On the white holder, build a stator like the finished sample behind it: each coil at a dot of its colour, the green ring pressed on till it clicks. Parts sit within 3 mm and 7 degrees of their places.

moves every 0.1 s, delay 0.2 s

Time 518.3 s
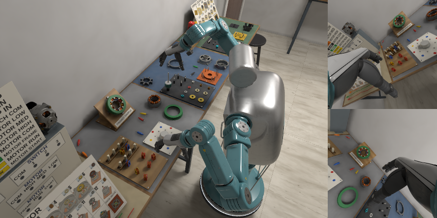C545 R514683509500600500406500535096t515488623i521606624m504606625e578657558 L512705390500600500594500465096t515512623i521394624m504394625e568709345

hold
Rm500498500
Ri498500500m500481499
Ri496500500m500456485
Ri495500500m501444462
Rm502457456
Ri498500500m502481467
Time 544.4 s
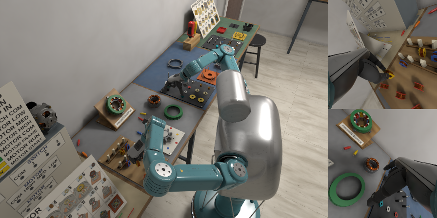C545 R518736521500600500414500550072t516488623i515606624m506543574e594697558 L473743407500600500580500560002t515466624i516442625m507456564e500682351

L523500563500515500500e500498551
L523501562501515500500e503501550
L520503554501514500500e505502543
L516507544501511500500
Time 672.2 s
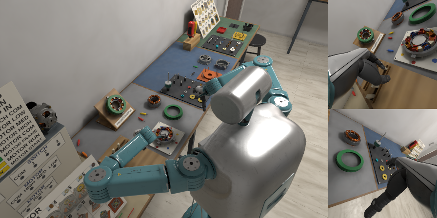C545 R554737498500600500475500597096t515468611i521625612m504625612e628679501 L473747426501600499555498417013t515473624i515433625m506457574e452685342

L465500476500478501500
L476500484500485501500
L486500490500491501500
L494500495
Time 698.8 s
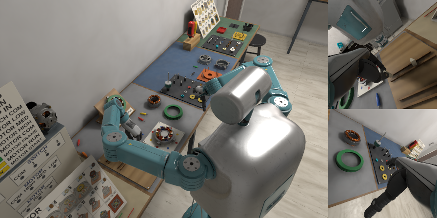C545 R554737498500600500475500597096t515468611i521625612m504625612e628679501 L466748438500600500408500539000t515464624i516443625m506456568e457685384

L544498519500454500500m500500497e492496477
L545499519500453499500e493492478
L540499517501459499500e495491484
L532501513501468499500e497492490
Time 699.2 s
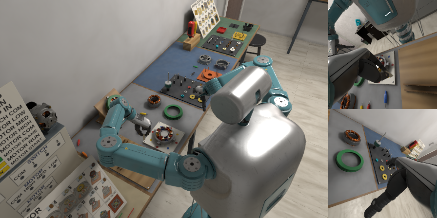C545 R554737498500600500475500597096t515468611i521625612m504625612e628679501 L480743444499600499401498489000t515464624i516443625m506456566e454682376

L521501509501478499500e499493496
L512502506501487499500e500495499
L506502503501494499500
hold
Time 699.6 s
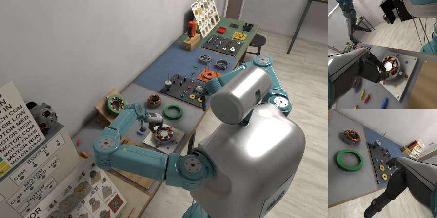C545 R554737498500600500475500597096t515468611i521625612m504625612e628679501 L494743449499600499417499444000t515464624i516443625m506456564e453678372

hold
hold
hold
L499505499501495499500
L499510498502492499500
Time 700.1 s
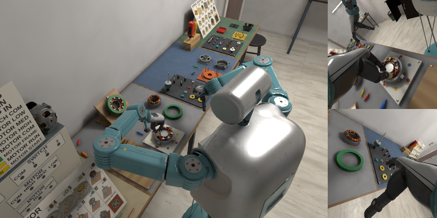C545 R554737498500600500475500597096t515468611i521625612m504625612e628679501 L496743450500600500420500439000t515464624i516443625m506456564e453678372

L499511499501494499500
L500510500
L502507502500499500500
L503504502
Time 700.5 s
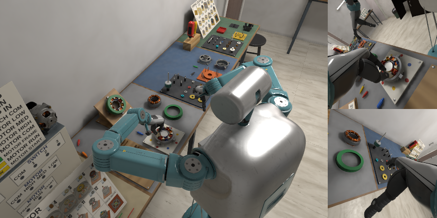C545 R554737498500600500475500597096t515468611i521625612m504625612e628679501 L495746450501600502425502434000t515464624i516443625m506456564e453679370

L503503502
L502505501
L501509501
L500512501499500501500
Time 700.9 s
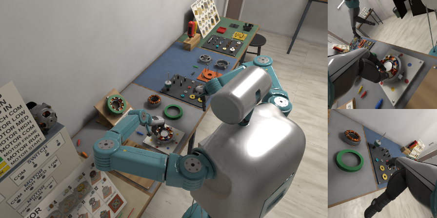C545 R554737498500600500475500597096t515468611i521625612m504625612e628679501 L496748451501600502426502433000t515464624i516443625m506456564e453680371

L500513500498500502500
L500512500498500502500t501491497i501508497m500499499
L500509500t500497499i500503499m500500499
L500505500500500501500t500501500i500499500m500501500
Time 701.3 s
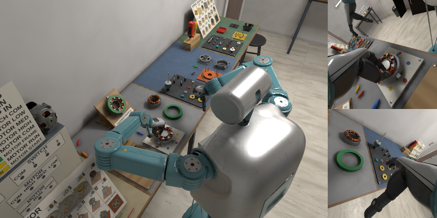C545 R554737498500600500475500597096t515468611i521625612m504625612e628679501 L496753451500600500426500433000t515464624i516443625m506456564e453682373

L500502500500500501500t500501500i500499500m500501501
Lt500502500i500498500
Lt500502500i500498500
Lt500506500i499494500m500500502
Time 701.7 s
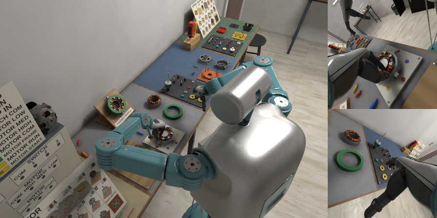C545 R554737498500600500475500597096t515468611i521625612m504625612e628679501 L496756451498600499426498433002t515466624i516441625m506456563e454683374

Lt500506500i499492500m500500505
Li499494500m500500504
Li500498500m500502504
L500499500i500498500m500502504
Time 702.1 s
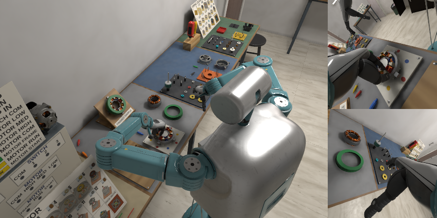C545 R554737498500600500475500597096t515468611i521625612m504625612e628679501 L496756451498600499426498433009t515470624i515436625m506456566e454683374

L500492500500499500500m500501504
L497484498500496500500e499487496
L489480492500487500500m500499502
L481482485500476500500i500501500
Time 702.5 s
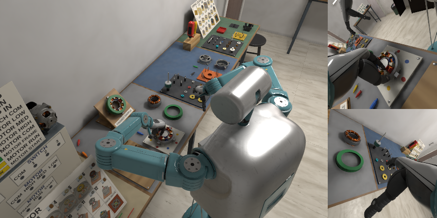C545 R554737498500600500475500597096t515468611i521625612m504625612e628679501 L496754451498600499426498433012t515472624i515434625m507458571e454682374

L473489479500466500500m500499502
L468496475500459499500e495499455
L465499474500455499500e497511454
L463500473500454500500e500512459
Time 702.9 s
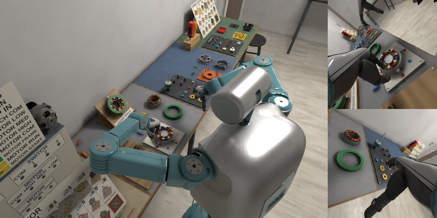C545 R554737498500600500475500597096t515468611i521625612m504625612e628679501 L489747445498600499451498413012t515473624i515433625m507457573e451674363

L463500473501453500500e502510464
L464500473501453500500e503509472
L464500474500455500500e503506482
L465500475500457501500e502503489
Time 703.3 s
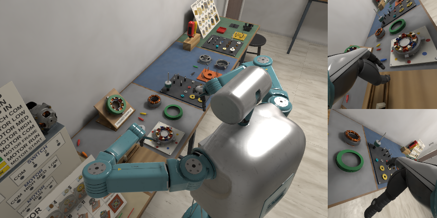C545 R554737498500600500475500597096t515468611i521625612m504625612e628679501 L474747433500600499516499401012t515473624i515434625m507457574e451678345

L471501478500463501500
L477500482500470500500
L484500488499479500500
L490501493499487500500
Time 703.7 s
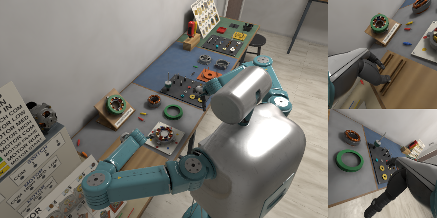C545 R554737498500600500475500597096t515468611i521625612m504625612e628679501 L460747423500600500570500429012t515473624i515434625m507457574e452680338

L496501497
hold
hold
L500500500
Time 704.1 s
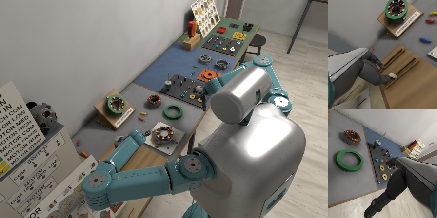C545 R554737498500600500475500597096t515468611i521625612m504625612e628679501 L455747419501600500584499446012t515473624i515434625m507457574e452681338

hold
L500500500500499500500
hold
hold
L500505500
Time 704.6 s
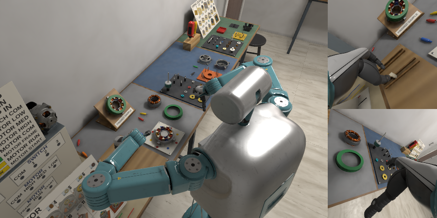C545 R554737498500600500475500597096t515468611i521625612m504625612e628679501 L455747419501600500584499446012t515473624i515434625m507457574e452681338

L501511500500499501500
L501516500
L501518501500499500500t500498500i500501500
L500515500t500496500i500503500
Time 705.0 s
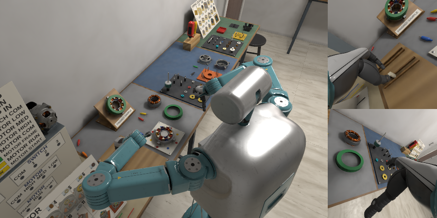C545 R554737498500600500475500597096t515468611i521625612m504625612e628679501 L455750419500600500585500447012t515473624i515434625m507457574e452682339

L500510500t500496500
L500505500t500496500i500503500
Lt500496500i500503500
Li500503500
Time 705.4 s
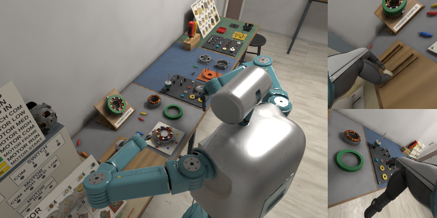C545 R554737498500600500475500597096t515468611i521625612m504625612e628679501 L455756419500600500585500447008t515469624i516436625m507457574e452684340

Lt500496500i500504500
Lt500496500i500504500
Lt500496500i500504500
Lt500499500i500501500
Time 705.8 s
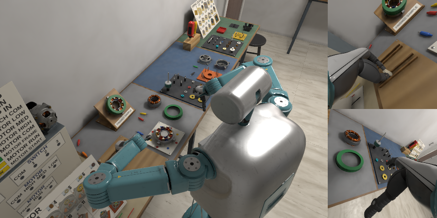C545 R554737498500600500475500597096t515468611i521625612m504625612e628679501 L455756419500600500585500447002t515465624i516440625m507457574e452684341

Lt500495498i501505498m500500499
L500499500t501491497i502509497m500500497
L500491500t501489496i502510496
L501481501500501500500t501489496i501511496m500500497
L504473503500504500500m500500497e500486496
